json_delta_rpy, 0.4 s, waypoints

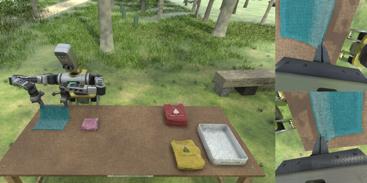R 302 -237 868, -13 18 -98, 99 -2 -13, 2. L 308 -29 868, -13 -17 -98, -99 1 13, 3. Base. Camera 1523 551 1803, -84 3 -54, 3 100 2

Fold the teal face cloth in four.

{"right": {"position": {"x": 51.2, "y": -2.5, "z": -0.7}, "rotation": {"roll": -0.1, "pitch": 3.5, "yaw": 0.4}, "grip": 0.00}, "left": {"position": {"x": 48.5, "y": -3.4, "z": -0.4}, "rotation": {"roll": -0.1, "pitch": 3.7, "yaw": -0.1}, "grip": 0.00}, "base": {"forward": -0.2, "left": 0.0, "turn_left": 0.0}}
